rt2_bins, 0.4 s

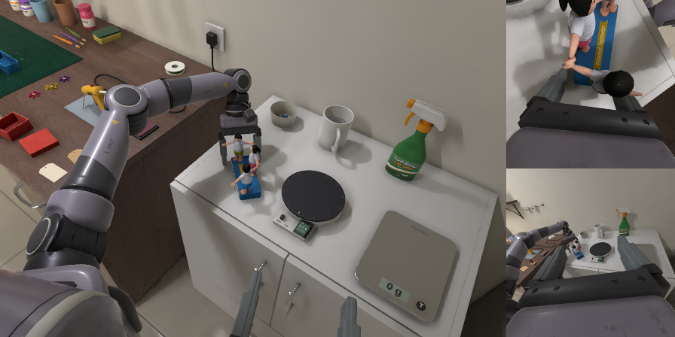R 365 73 316, 40 91 -9, 91 -41 -4, 94. L 373 576 18, 0 -49 -87, -100 -2 1, 82. Camera 277 -54 683, 14 66 -74, 99 -16 4

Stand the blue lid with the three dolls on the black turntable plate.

0 128 128 128 128 128 128 0 128 128 129 128 128 128 131
